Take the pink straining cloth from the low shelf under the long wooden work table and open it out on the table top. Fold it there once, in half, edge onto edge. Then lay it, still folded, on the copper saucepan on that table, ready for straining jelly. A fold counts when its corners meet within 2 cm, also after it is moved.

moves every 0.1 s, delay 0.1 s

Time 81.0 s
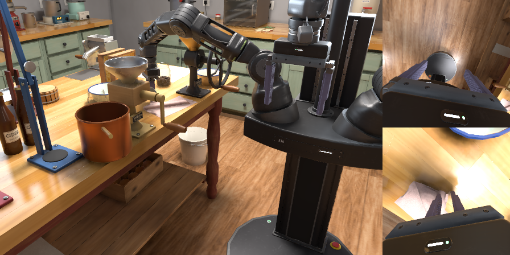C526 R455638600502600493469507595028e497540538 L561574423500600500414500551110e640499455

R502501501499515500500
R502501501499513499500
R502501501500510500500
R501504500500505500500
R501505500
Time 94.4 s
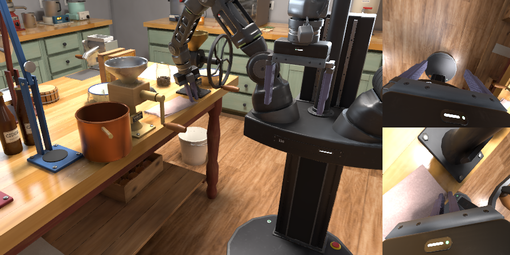C526 R506639602526596513586471543014e520515541 L561574423500600500414500551110e639499455

R505501502
hold
hold
R501500500
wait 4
R501500500
hold
R501500500
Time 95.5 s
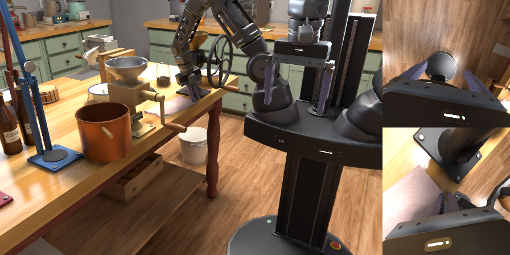C526 R507640603526596513586471543014e520516542 L561574423500600500414500551110e639499455

R501501500
hold
R501500500500500500503
R501501500500500500503
R502501500501500500503
R502500500501500500503
R500501500500500500500
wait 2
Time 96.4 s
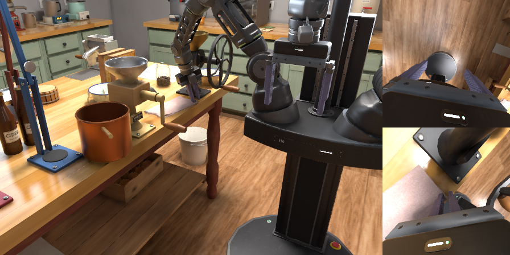C526 R508640603526596513586471543016e520516542 L561574423500600500414500551110e639499455

R501501499
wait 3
R499494499
R497488497500500500519
R494485494500497501500
R490486489500494504500
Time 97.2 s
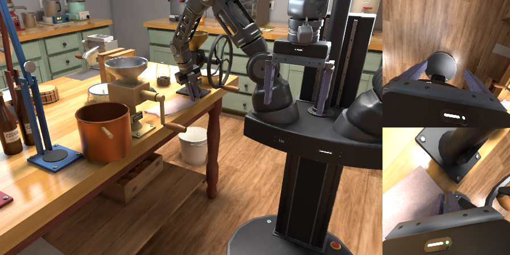C526 R506637602526596513585471543017e522513540 L561574424500600500414500551110e639499455

R484488484501490507500
R479491479501487508500
R477492476501485509500
R477493476501485510500
R479493477500485509500
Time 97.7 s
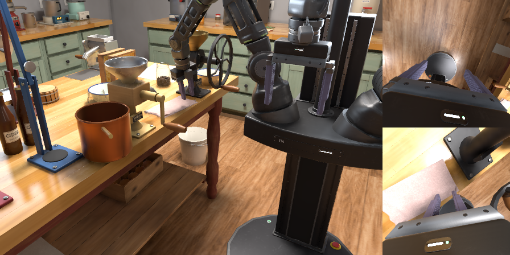C526 R494631591506598520575483564035e535505537 L561574423500600500414500551110e639499455

R481493479500487508500
R486494485500491506500
R492496491500494504500
hold
R500499498
